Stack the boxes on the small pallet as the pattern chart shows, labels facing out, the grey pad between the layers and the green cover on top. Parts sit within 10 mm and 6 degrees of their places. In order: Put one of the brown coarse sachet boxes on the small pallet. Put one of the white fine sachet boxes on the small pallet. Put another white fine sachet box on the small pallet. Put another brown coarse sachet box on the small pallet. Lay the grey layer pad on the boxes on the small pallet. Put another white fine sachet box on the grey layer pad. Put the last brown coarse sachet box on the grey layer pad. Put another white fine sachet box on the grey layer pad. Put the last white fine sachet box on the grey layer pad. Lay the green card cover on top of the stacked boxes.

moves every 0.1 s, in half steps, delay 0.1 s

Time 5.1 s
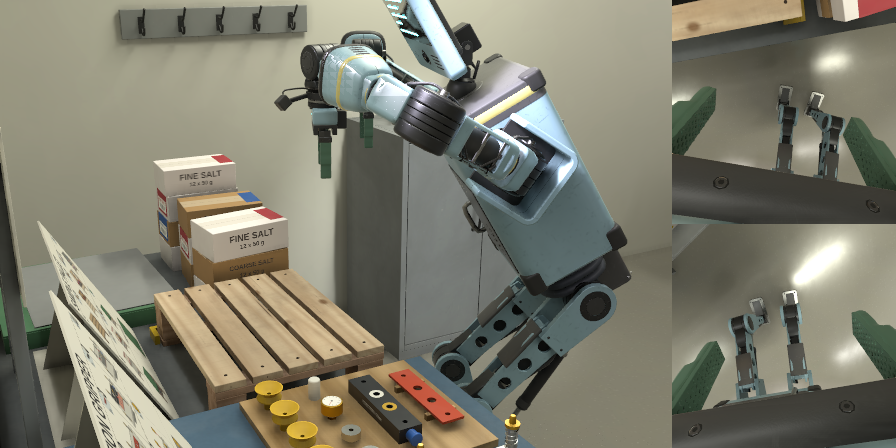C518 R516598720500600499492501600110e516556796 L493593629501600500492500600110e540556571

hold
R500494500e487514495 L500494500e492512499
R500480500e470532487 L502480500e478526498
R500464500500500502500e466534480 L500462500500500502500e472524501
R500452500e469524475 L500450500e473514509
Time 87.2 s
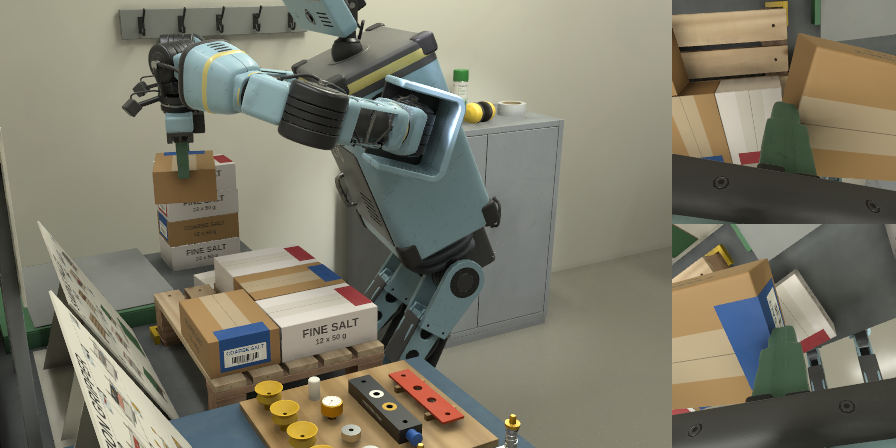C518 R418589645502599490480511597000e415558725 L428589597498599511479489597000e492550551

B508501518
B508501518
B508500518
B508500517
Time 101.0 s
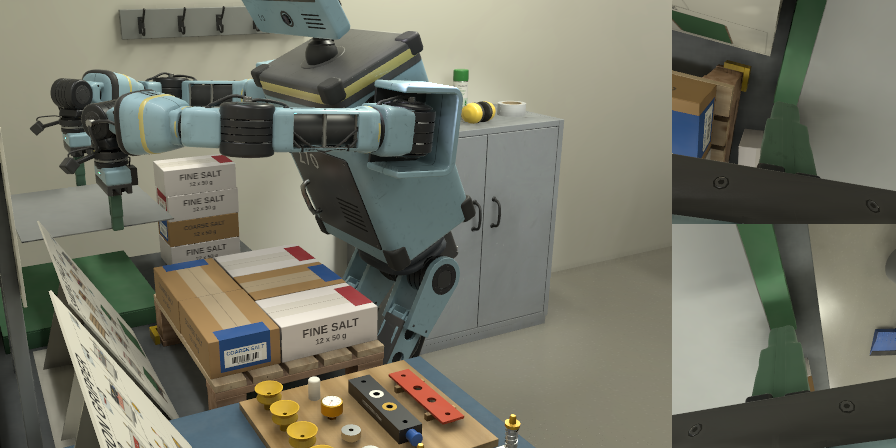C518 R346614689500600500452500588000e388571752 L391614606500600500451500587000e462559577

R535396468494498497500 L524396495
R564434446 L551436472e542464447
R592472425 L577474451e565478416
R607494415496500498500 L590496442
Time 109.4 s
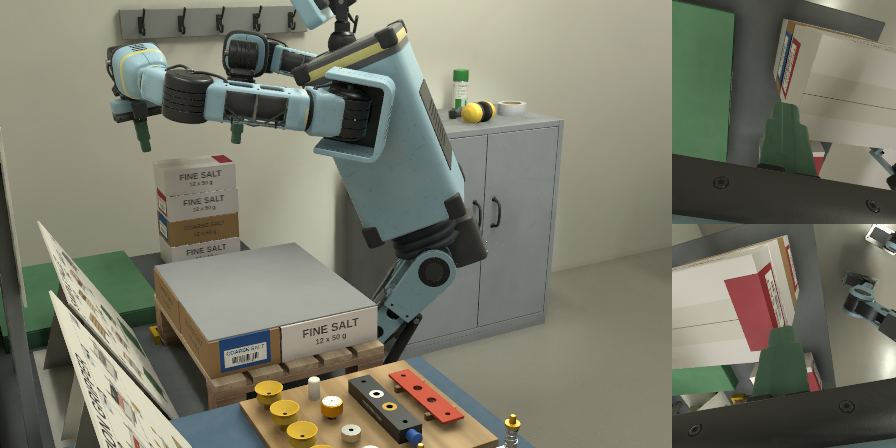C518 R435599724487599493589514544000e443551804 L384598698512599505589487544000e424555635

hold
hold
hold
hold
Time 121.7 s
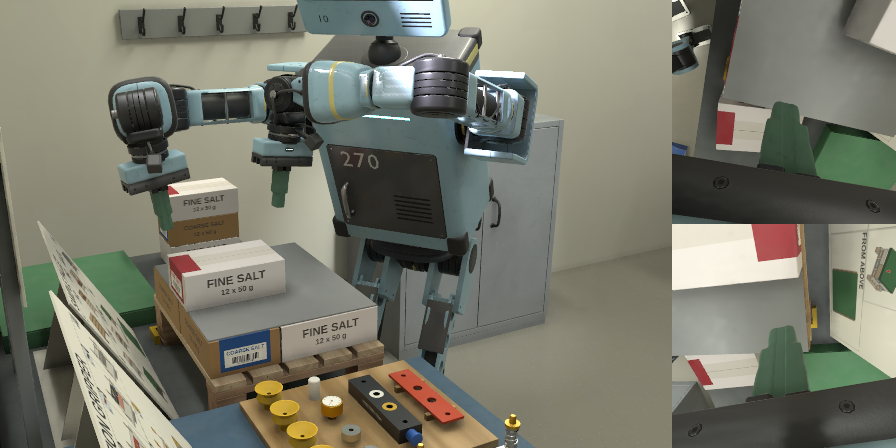C518 R423607580512599508417514446000e409564649 L470607611488599493417486446000e545544578

B464466494
B463465493
B461464493
B460463493
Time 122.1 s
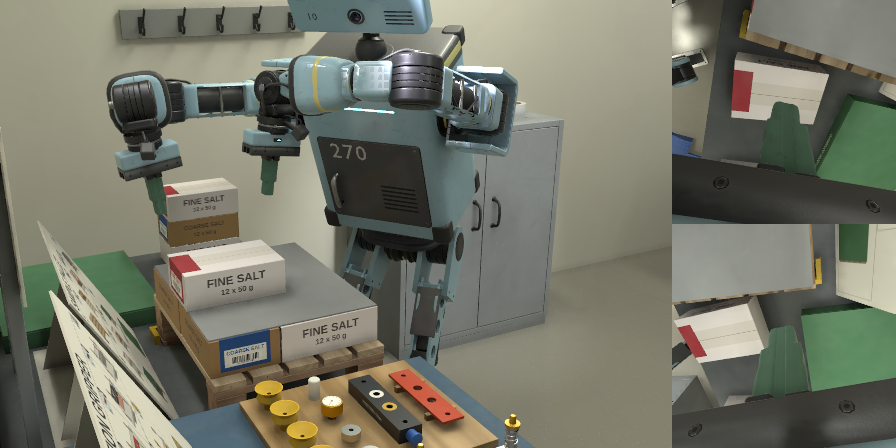C518 R414607603512599507416514447000e402564672 L462606634488599493416486447000e537544598

B460462493
B459461492
B459461492
B460462493
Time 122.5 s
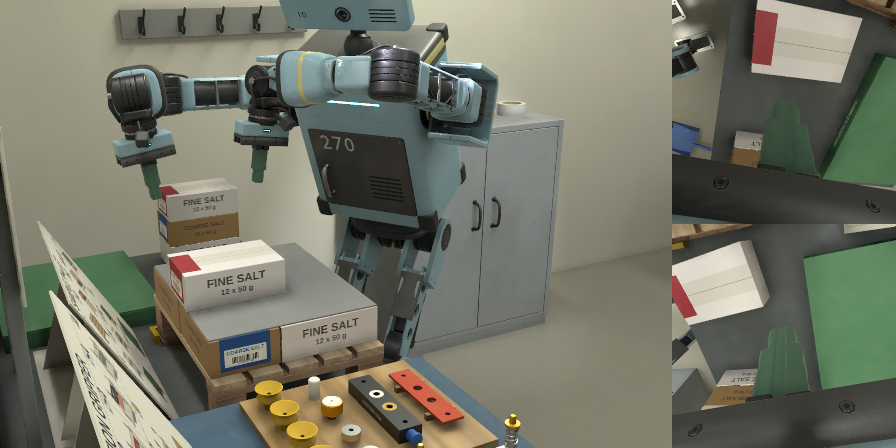C518 R405607629512599507415514449000e395564698 L454606659488599493415486449000e528544621

B460463493
B461464493
B463465493
B465466493
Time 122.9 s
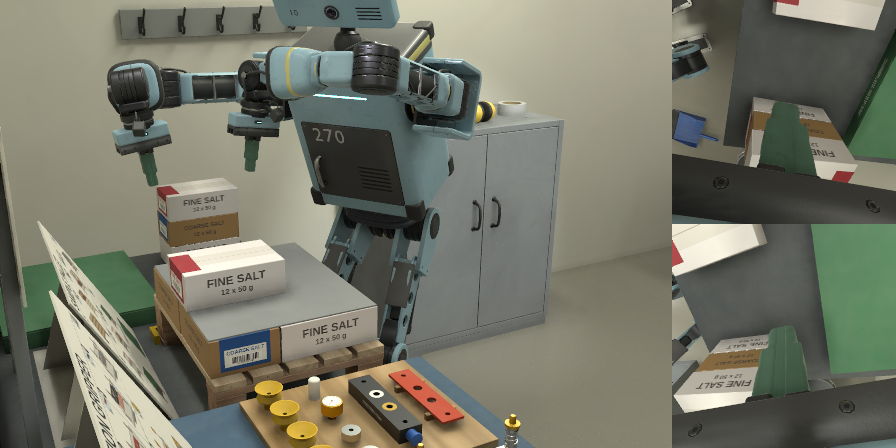C518 R398607655512599507414514451000e388564724 L447606684488599493414486451000e519544644

B466468494
B468470494
B471473495
B474475495
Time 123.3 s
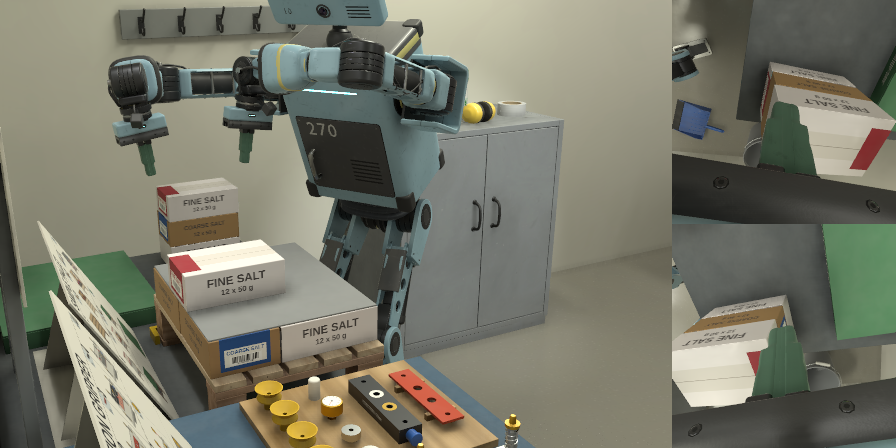C518 R391607677512599507413514453000e383564747 L441606705488599493413486453000e513544664

B477478496
B480481496
B484485497
B487488498
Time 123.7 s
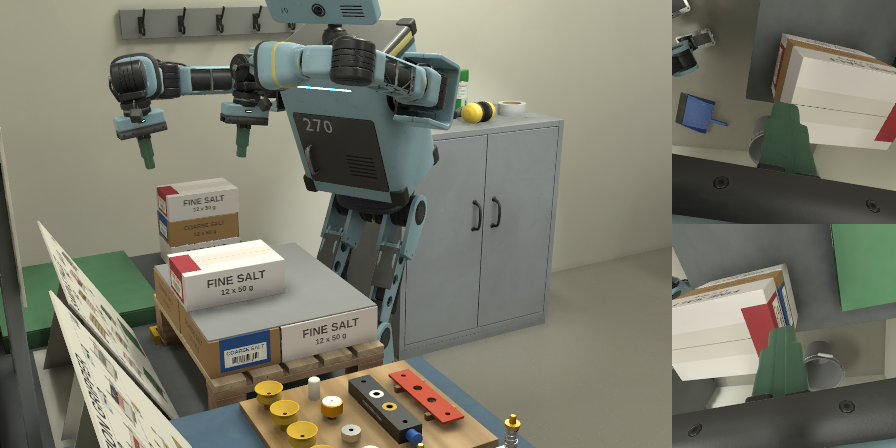C518 R387607692513599506412514454000e379564762 L437606719488599493412486454000e508544678

B491491498
B495494499
hold
hold
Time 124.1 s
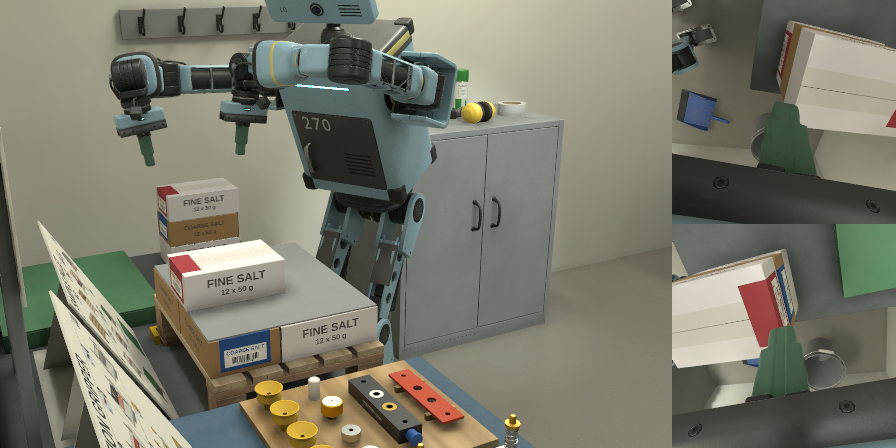C518 R386607697513599506412514454000e378564769 L436606724487599493412486454000e506544684

hold
hold
hold
hold
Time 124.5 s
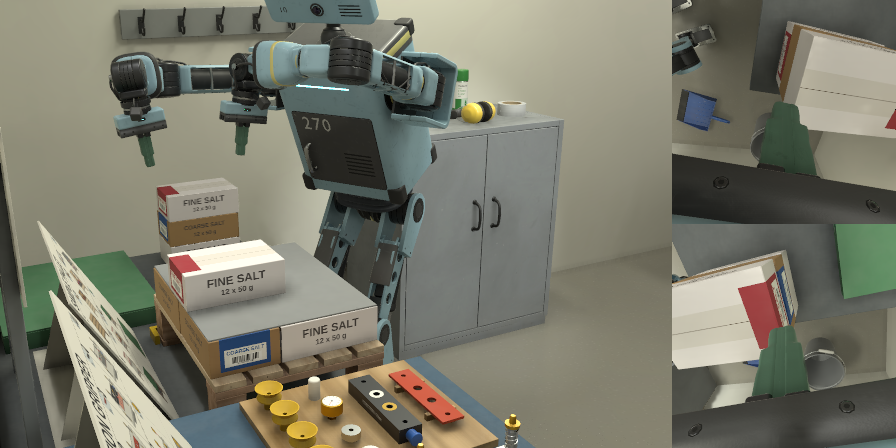C518 R386607696512599506412514454000e378564769 L436606723487599494412486454000e506544684

hold
R500504500 L500504500
R498522502500502500500 L498522498500502500500
R496544504 L496544496
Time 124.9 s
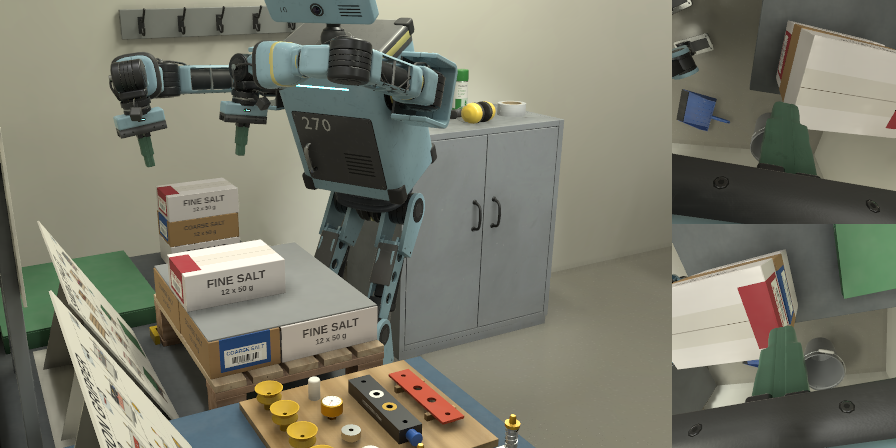C518 R386607696512599506412514454000e378565769 L436607723487599494412486454000e506544684

R494566505500504500500 L491564495500504500500
R497576506500504500500 L489576493500504500500
R501570508 L489570493
R509554507500502500500 L489554493500502500500e488524503
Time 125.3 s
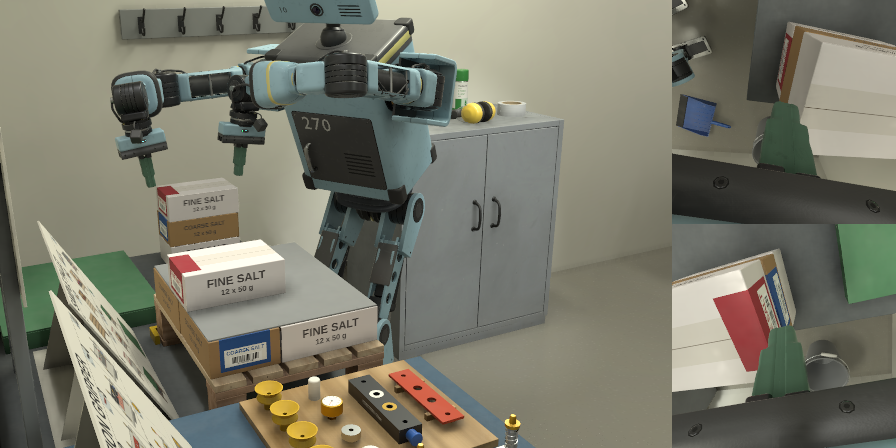C518 R385622698513599506411514456000e377571771 L434622722488599494411486456000e504551683

R515528508 L485528492e491512505
R519510510 L481510492
R519500510 L479500492
R519500508 L481498492
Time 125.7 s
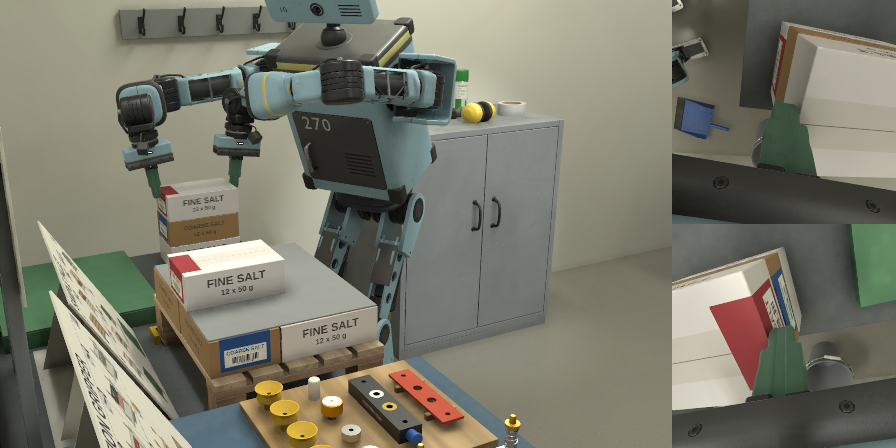C518 R388627699512599506411513457000e376575773 L431627721488599494411487457000e502556684

R519500506 L483498490
hold
hold
hold
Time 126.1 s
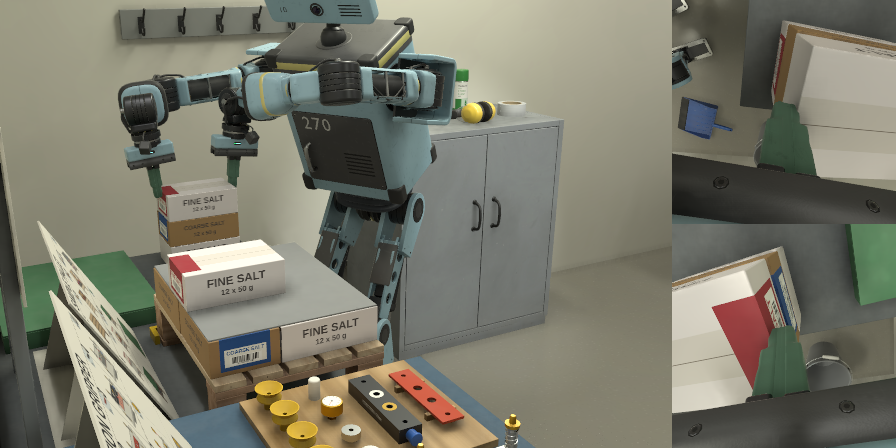C518 R388627700510599505410511458000e375575774 L430627720490599495410489457000e500556685

R517480504 L487478491
R517456504e500476498 L487454491
R517424504e501460494 L487422491
R517404504e503454494 L489400491
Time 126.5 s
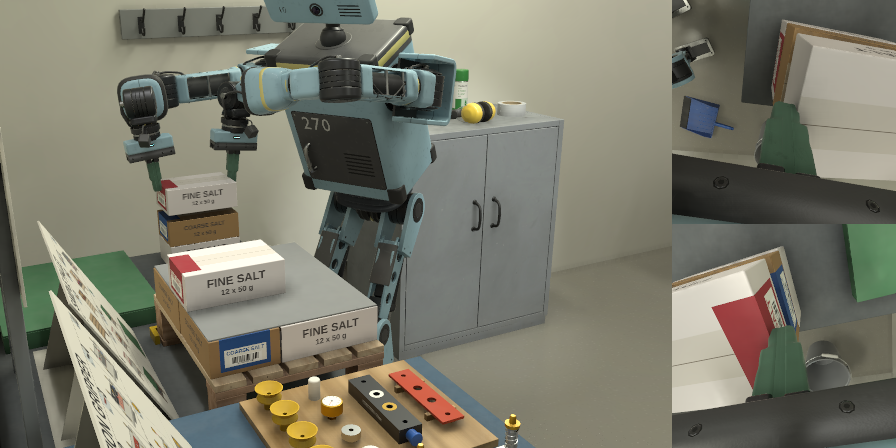C518 R388621700510599505410511458000e375573774 L430622721491599495410489457000e501554685

R513392505501500494500e505452491 L487388487497500506500
R503396506501504494500e506454495 L478390482497506506500
R473424511501520494500e499464506 L456418467499522508500
R445456514503534492500 L436452453499536508500
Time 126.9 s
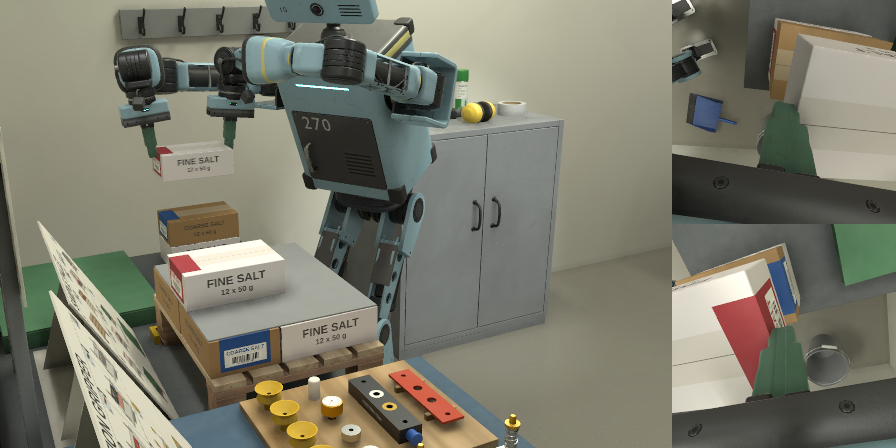C518 R386600700510599504408511462000e376563773 L428600719490599495408489461000e502544687

R447480514503534492500 L434478453499534508500
R465490510501524494500 L448488466499526508500
R492494505499512494500 L468492480
L483492492499504508500
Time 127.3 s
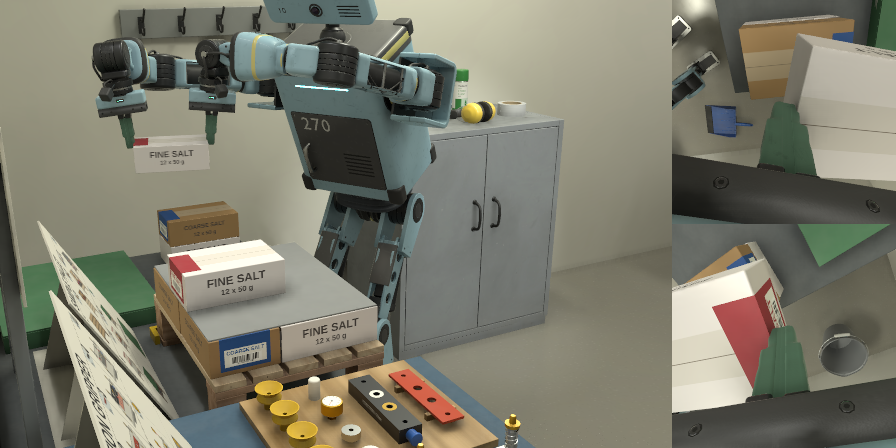C518 R373597703511599503402512484000e374560776 L419597711490599498402489482000e499546690

R518496500
hold
hold
hold
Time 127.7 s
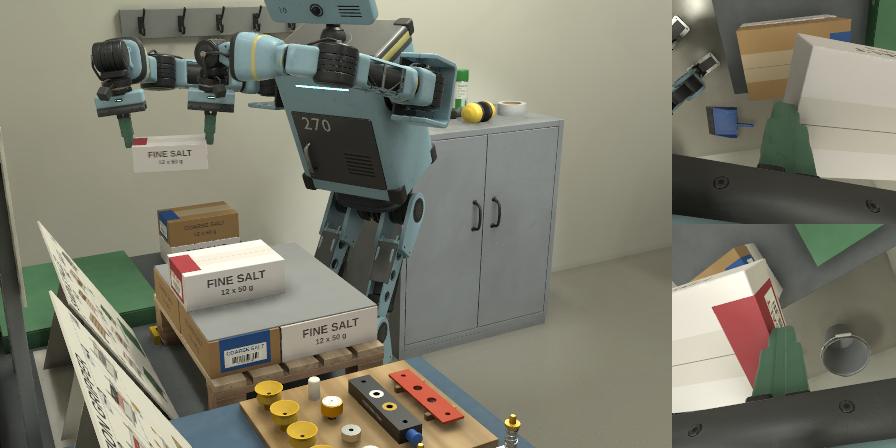C518 R373597703511599502402511484000e374560776 L419597711489599498402489483000e498546690

hold
B504502502
B511507507
B521512512
B531518518
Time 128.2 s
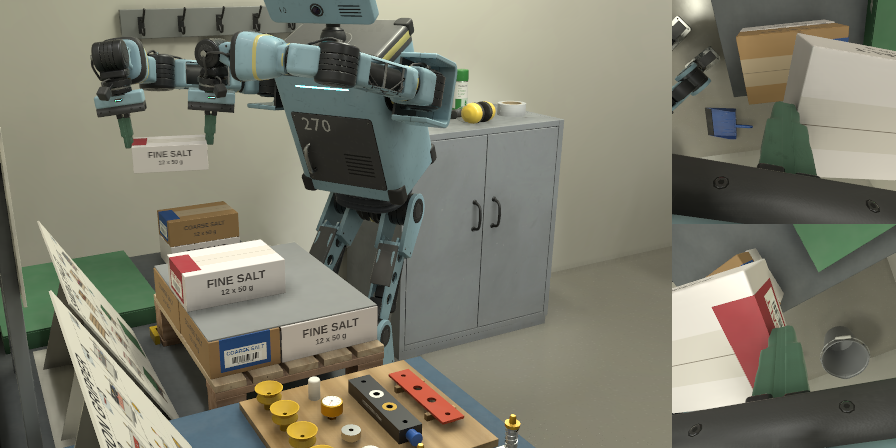C518 R374596699511599502402511483000e374560773 L420597707489599498402489482000e499546688

B539523523
B545527526
B550530529
B554533532
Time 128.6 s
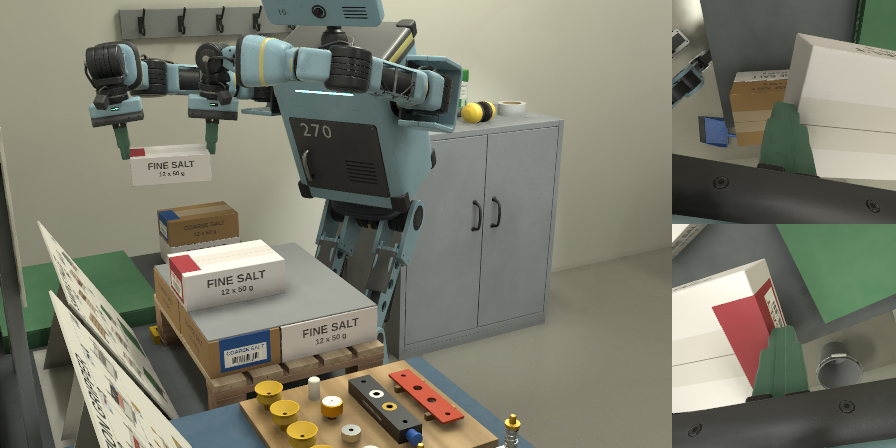C518 R380597668511599503404511476000e375560746 L426597680489599497404489475000e506546669

B556534534
B557534534
B555534533
B553532531
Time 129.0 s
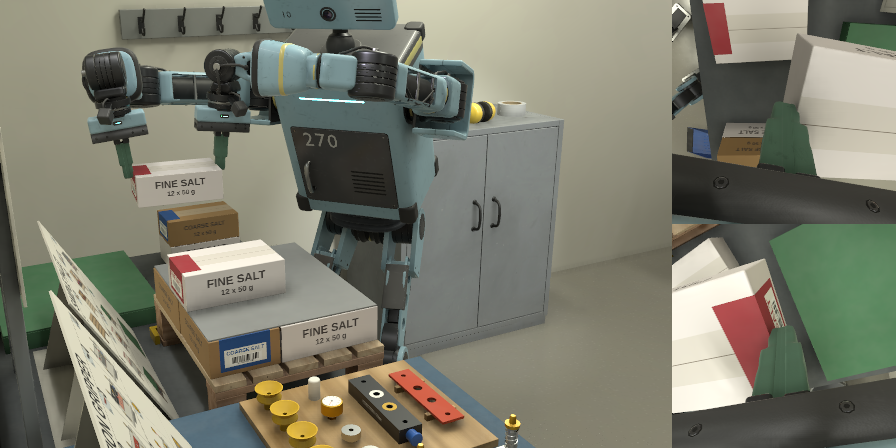C518 R394597626511599504406511466000e381560704 L438597643490599497407489465000e518546641

B549530529
B543526526
R517494506 B536522522
B529517517
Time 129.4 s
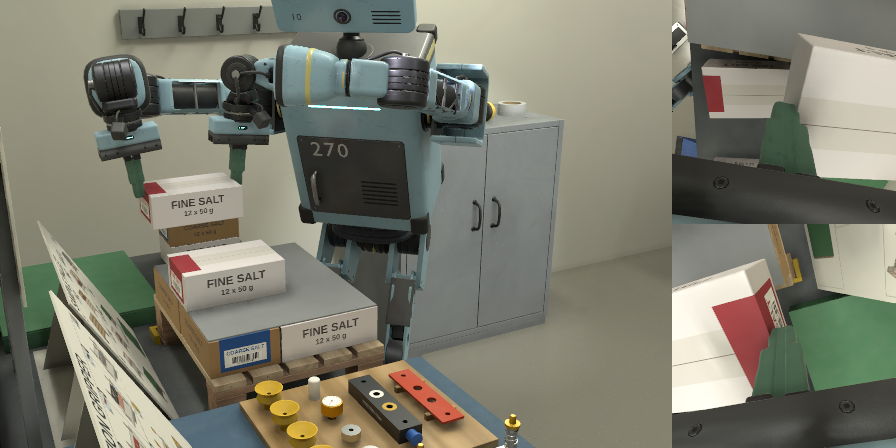C518 R409597593510599505410511459000e389560668 L451597613490599496410489457000e532546617

B520511512
B510506506
hold
hold
